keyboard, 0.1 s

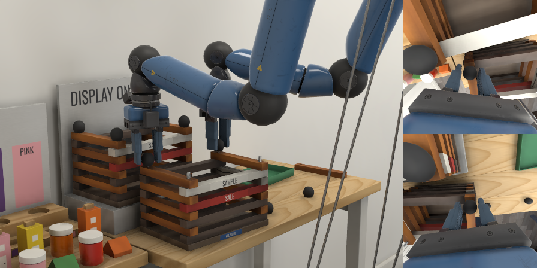R 41 342 1597, -1 100 0, 65 1 76, 39. L -127 342 1446, 1 100 0, 93 0 38, 38. Base. Camera 1323, 0 19 98, 100 1 0

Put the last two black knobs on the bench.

R> e13 L> e13 z5
